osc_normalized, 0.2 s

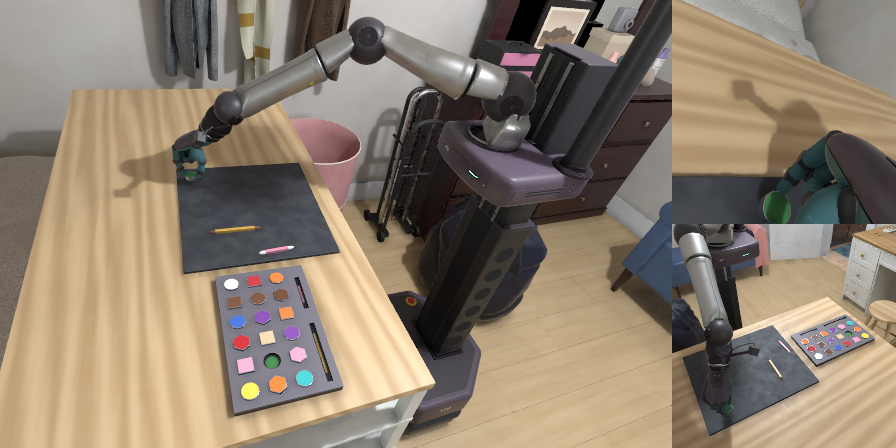R 765 -267 943, 0 0 -100, 83 -55 0, 15, tips 15 25 125, 15 67 126, 6 44 65, -9 41 59, -21 40 53. Base. Camera 787 699 1591, -34 -69 -64, -93 33 14

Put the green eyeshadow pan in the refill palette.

[-0.043, 0.265, 0.040, 0.018, -0.020, -0.001, 1.00, 0.000, 0.000, 0.000, 0.000, 0.000, 0.000, 0.000, 0.007, -0.003, 0.000, 0.000, 0.000, 0.000, 0.000, 0.000, 0.000, 0.000, 0.000]
